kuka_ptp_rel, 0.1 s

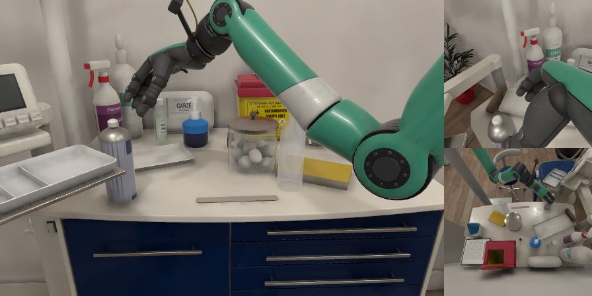R joints 44 20 107 15 -77 39, 638 -393 221, 59 26 -77, 41 -91 0, 86, tips 22 5 153, 30 111 155, 6 111 154. Camera 478 309 388, -3 -93 -37, -100 3 -1

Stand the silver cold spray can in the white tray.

PTP_REL {A1 -1.04, A2 -0.64, A3 -1.87, A4 -0.65, A5 2.64, A6 0.26}
GRIP(79.2)
